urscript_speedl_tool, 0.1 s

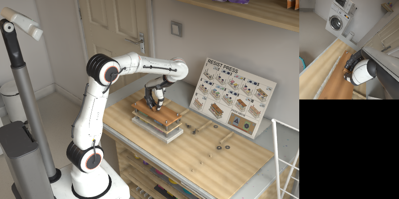R -26 1035 1473, -1 100 -1, -68 0 73, 15, tips 21 50 177, 35 85 178, 9 86 177, -15 61 79, -31 60 72. Base. Camera 1185, -3 56 83, 100 5 0

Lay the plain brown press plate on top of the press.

speedl(in_tool([-0.011, -0.032, -0.103, -0.01, 0.01, 0.48]), a=5)
rq_move(221)
set_thumb([-0.001, -0.014, 0.000])
set_index([0.000, 0.000, 0.000])
set_middle([0.000, 0.000, 0.000])
set_ring([-0.006, 0.005, 0.014])
set_little([0.002, -0.010, 0.025])
set_base([0.000, 0.000, 0.00])
